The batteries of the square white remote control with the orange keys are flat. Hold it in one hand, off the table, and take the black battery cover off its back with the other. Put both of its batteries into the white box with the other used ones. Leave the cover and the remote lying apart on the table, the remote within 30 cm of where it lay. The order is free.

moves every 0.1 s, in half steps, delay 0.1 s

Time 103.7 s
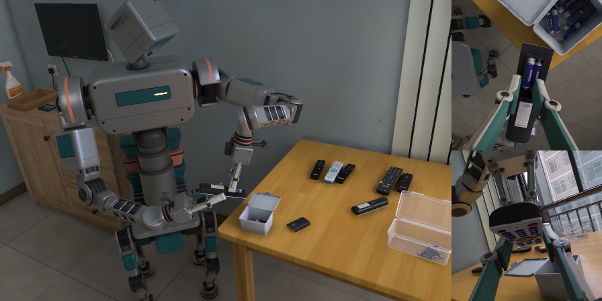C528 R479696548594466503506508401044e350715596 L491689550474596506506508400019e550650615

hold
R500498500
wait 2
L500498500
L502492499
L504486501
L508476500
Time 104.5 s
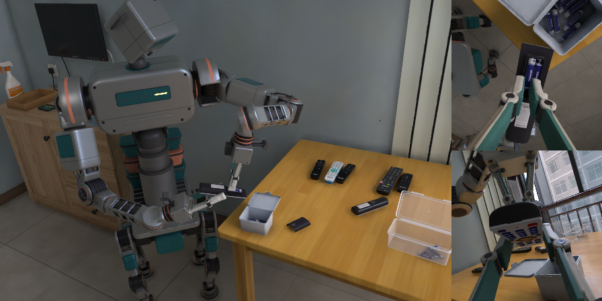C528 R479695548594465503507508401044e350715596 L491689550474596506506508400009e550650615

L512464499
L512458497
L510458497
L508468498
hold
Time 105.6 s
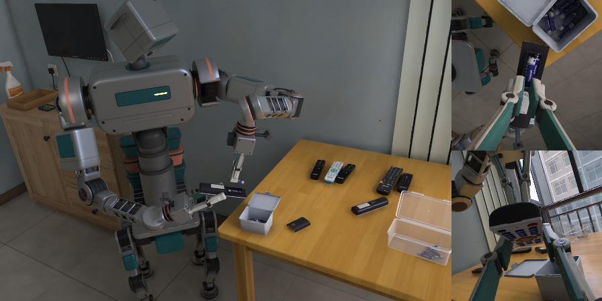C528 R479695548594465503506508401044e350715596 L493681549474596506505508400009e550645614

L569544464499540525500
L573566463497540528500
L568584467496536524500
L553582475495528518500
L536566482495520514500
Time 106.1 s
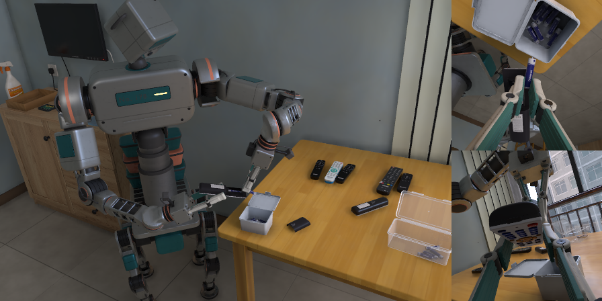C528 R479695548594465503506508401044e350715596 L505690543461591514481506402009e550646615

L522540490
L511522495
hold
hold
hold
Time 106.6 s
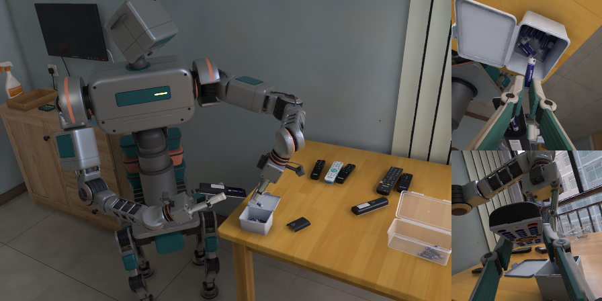C528 R479695548594465503506508401044e350715596 L510699541457589515472503404009e549649614

hold
L499514498
L499530498500502500500
L501546498
L501554498
L499558498
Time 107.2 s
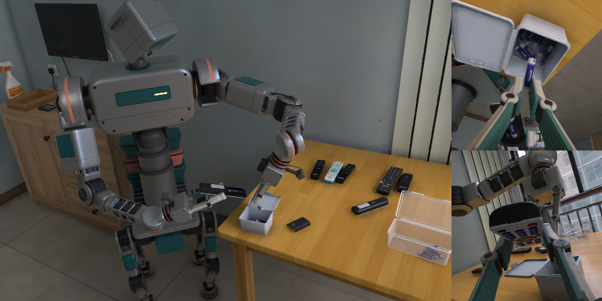C528 R479695548594465503506508401044e350715596 L510702541457589516471503404009e549651614

L499556498
L500546500
L500536500
hold
hold
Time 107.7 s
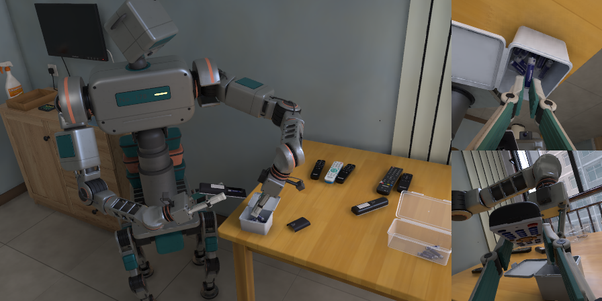C528 R479695548594465503506508401044e350715596 L510712540457589516471503404009e548655614

L500504500
hold
hold
hold
L500500500500500500517
hold
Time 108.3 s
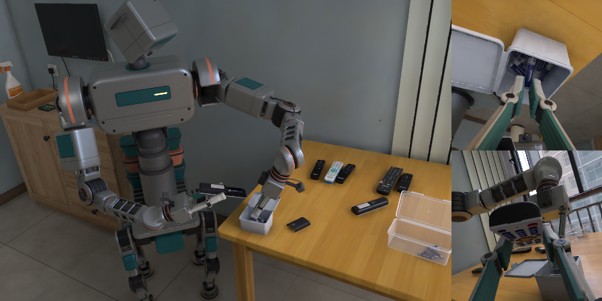C528 R479695548594465503506508401044e350715596 L510714540457589516471503404009e548656614

hold
hold
hold
hold
L500492500
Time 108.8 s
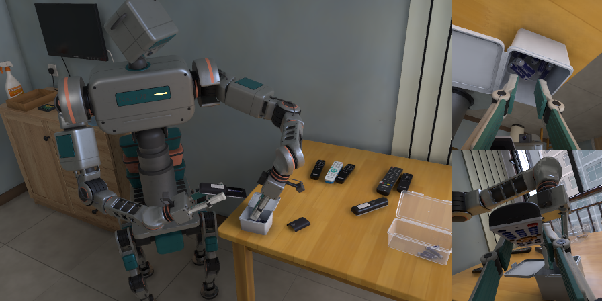C528 R479695548594465503506508401044e350715596 L510714540457589516471503404026e548656614

L500476500
L500450500
L500424500501498498500
L496400501505496495500
L495384504511490487500
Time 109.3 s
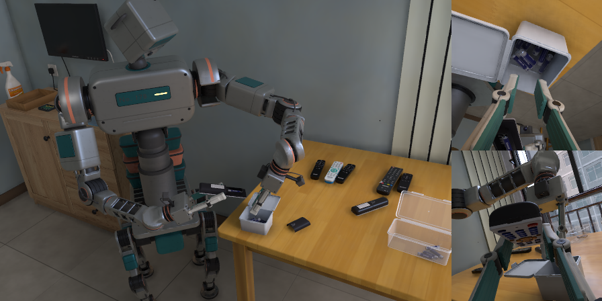C528 R479695548594465503506508401044e350715596 L510706540457589516472503404026e548653614

L489380505519484478500
L484386509526478468500
L480408510530474459500
L478436510532470452500
L478474510528472457500
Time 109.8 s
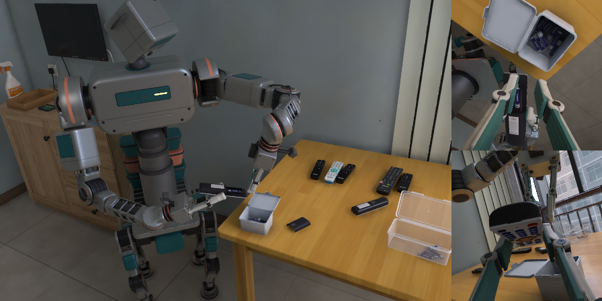C528 R479695548594465503506508401044e350715596 L508684542472593524486521403026e546638608

L477512508520478468500
L479536508511488480500
L483544507e489530489
L488536503
hold
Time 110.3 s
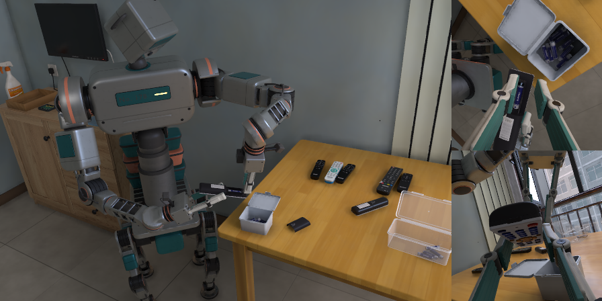C528 R479695548594465503506508401044e350715596 L504687543485594532502533406026e541634601

L498510501
hold
hold
L496510501
L494520502500498500500
L492528502
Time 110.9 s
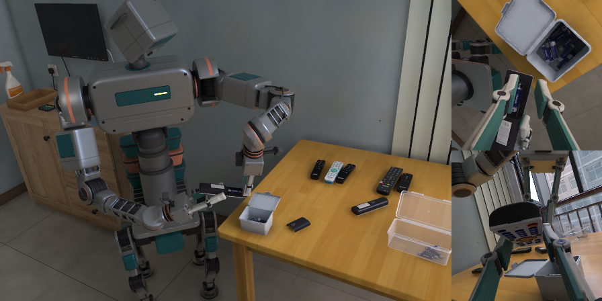C528 R479695548594465503506508401044e350715596 L503689543486594532502533406026e541637601

L492528502
L494522502
L494514502
L492508500
L487502499
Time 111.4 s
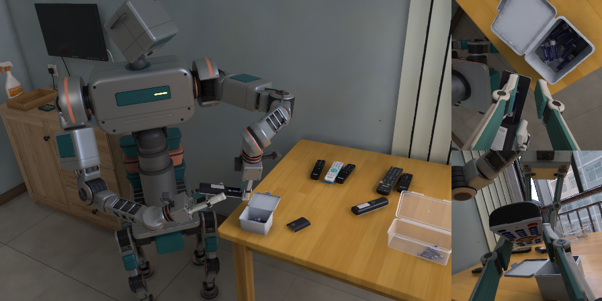C528 R479696548594465503506508401044e350715596 L502694544485594532503533406026e540640601

L485498500
L484496500501500504500
L485496500500500516500
L490496501498498532500
L494498502498496544500
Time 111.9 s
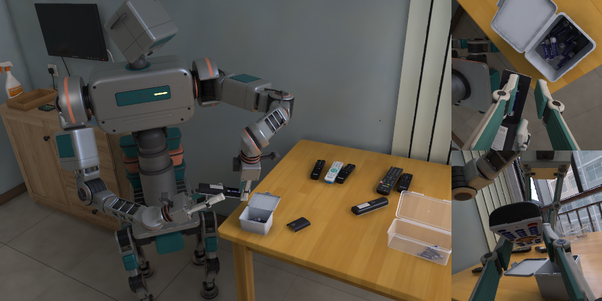C528 R478696548594465503506508401044e349715596 L500694543484593532502533406026e540640601

L499498502497496551500
L498498501496496553500
L496498501496496555500
L498500501496494555500
L498500501498494552500
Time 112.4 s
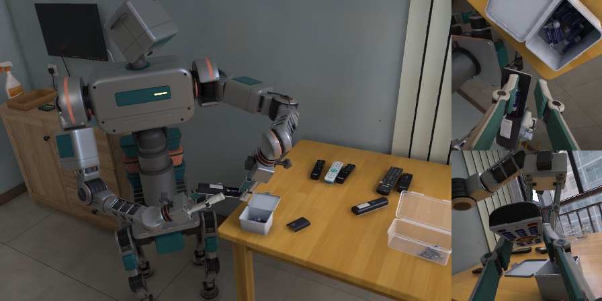C528 R478695548594465503507508401044e349715596 L501694543456585530494530405026e544647607

L498500499497494551500
L496500499497496549500
L496500499498496544500
L496498501498496538500
L498496501499498527500
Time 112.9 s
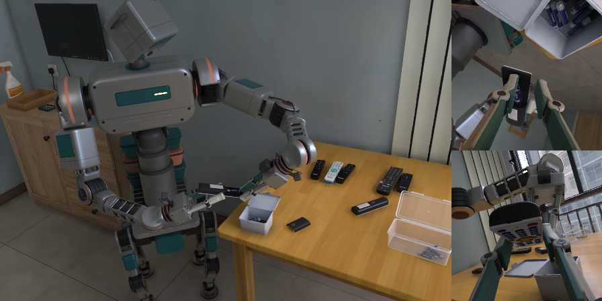C528 R479695548594465503506508401044e349715596 L502694543430566527488526404026e545654610

L498494501
L502496499499500504500
L506498500500500494500
L510496499500500484500
L513492501501502473500
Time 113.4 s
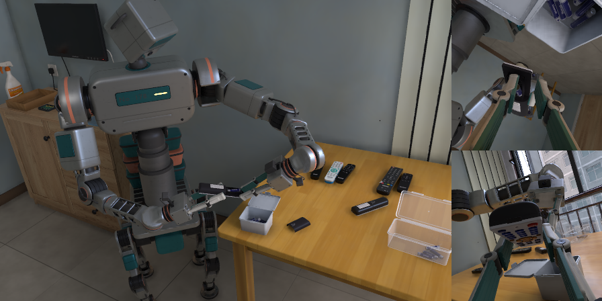C528 R479695548594465503506508401044e350715596 L502694543424559526486524404026e545656611

L510486499502502462500
L504480501502502456500
L497480505496500455500
L492482508488496458500e517490518
L483482515478492452500
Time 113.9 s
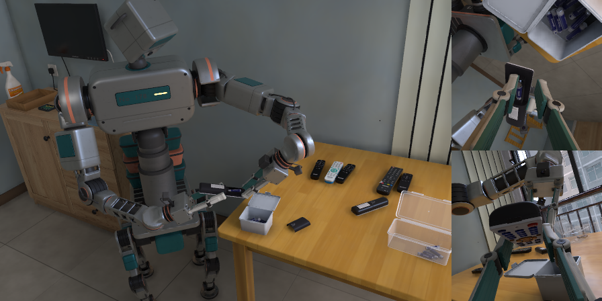C528 R479695548594465503507508401044e350715596 L504691544440575527491527404026e546649610

L476482519471488446500
L474480520469488448500
L478482517474490457500
L486490510482494472500
hold
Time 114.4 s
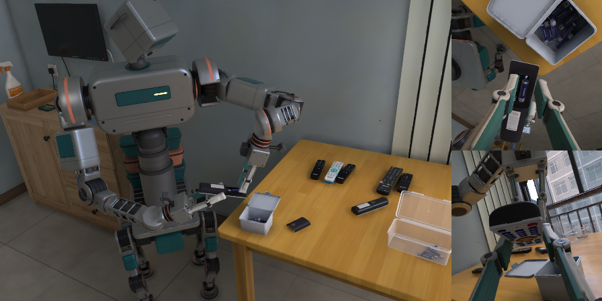C528 R479695548594465503507508401044e350715596 L500688547468594510504512401026e551649616

L498498501496498495500
hold
hold
L500500500
L501500502500500500494
L499504502
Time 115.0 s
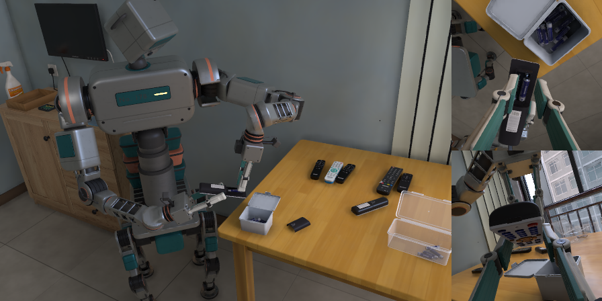C528 R479695548594465503506508401044e350715596 L499687547474596505507507400026e551648617

L498508501
L494518502502500501500
L494524502
L494524502
L494518502
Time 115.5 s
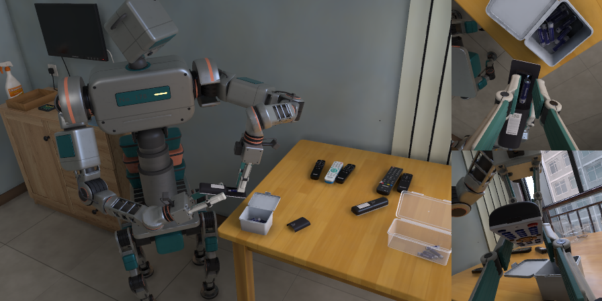C528 R479695548594465503506508401044e350715596 L498689548473596506507508401020e551650617

L496510501
hold
hold
hold
L500502500500502500480
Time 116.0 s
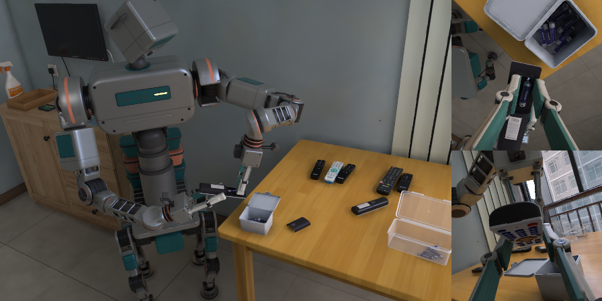C528 R479696548594466503507508401044e350715596 L498692548473596506507508401020e551651617

hold
hold
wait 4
L500498500
L500496500
L502488499
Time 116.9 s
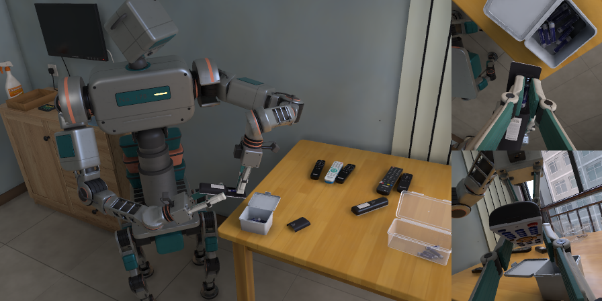C528 R479696548594466503506508401044e350715596 L498692548473596506506508401009e551651617

L504482499
L508468498
L512458497
L512458497
L510464497
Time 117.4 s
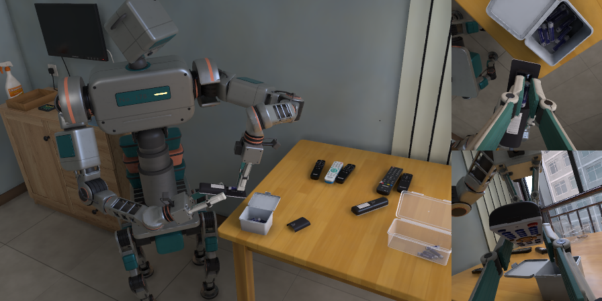C528 R479695548594465503506508401044e350715596 L499687547473596506506508401009e551648617

L506476498
hold
hold
hold
hold
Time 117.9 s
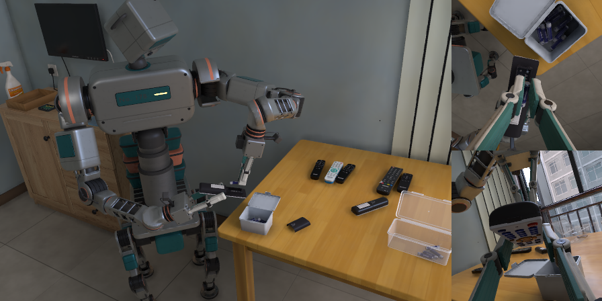C528 R479695548594465503506508401044e350715596 L500683547473596506506508401009e551645616

L514506492500510506500
L530516481499520513500
L548538470500534521500
L558558463497542526500
L556582464495540526500
L547596468494534522500
